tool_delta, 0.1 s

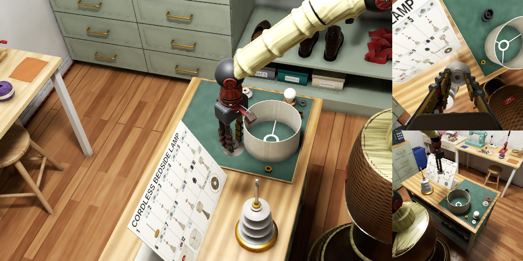R 13 1096 922, 0 100 0, 75 0 66, 34. Base. Camera 1383, -7 75 66, 100 9 0

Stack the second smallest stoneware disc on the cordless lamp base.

R451480461500499500490 B500500500
